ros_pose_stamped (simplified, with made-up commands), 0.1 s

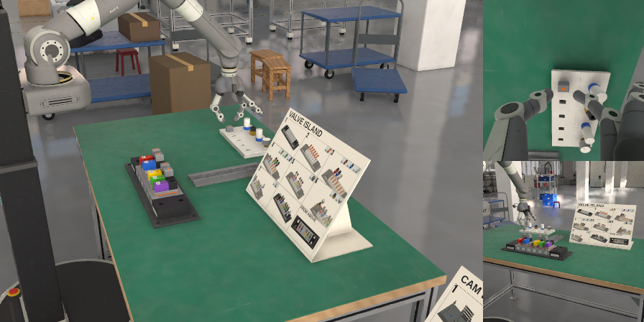R 712 21 76, 0 0 -100, 99 -12 -1, 37, tips 0 -31 176, 30 122 159, 0 29 178, -30 125 157. Base. Camera -183 -1741 809, 43 80 -42, 88 -47 0
pose: {position: {x: 0.7120, y: 0.0211, z: 0.0760}, orientation: {x: -0.748, y: -0.664, z: 0.001, w: 0.003}}
gripper: {position: 0.0366}
thumb: {thumb_x: 0.0000, thumb_y: -0.0314, thumb_z: 0.1761}
index: {index_x: 0.0303, index_y: 0.1222, index_z: 0.1592}
middle: {middle_x: 0.0000, middle_y: 0.0286, middle_z: 0.1782}
ring: {ring_x: -0.0303, ring_y: 0.1248, ring_z: 0.1569}
base: {forward: 0.0000, left: 0.0000, turn_left: 0.000}

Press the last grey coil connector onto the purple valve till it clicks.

pose: {position: {x: 0.7119, y: 0.0207, z: 0.0761}, orientation: {x: -0.748, y: -0.664, z: -0.001, w: 0.002}}
thumb: {thumb_x: 0.0000, thumb_y: -0.0311, thumb_z: 0.1760}
index: {index_x: 0.0303, index_y: 0.1257, index_z: 0.1559}
middle: {middle_x: 0.0000, middle_y: 0.0281, middle_z: 0.1781}
ring: {ring_x: -0.0303, ring_y: 0.1250, ring_z: 0.1572}
base: {forward: 0.0002, left: 0.0000, turn_left: 0.000}
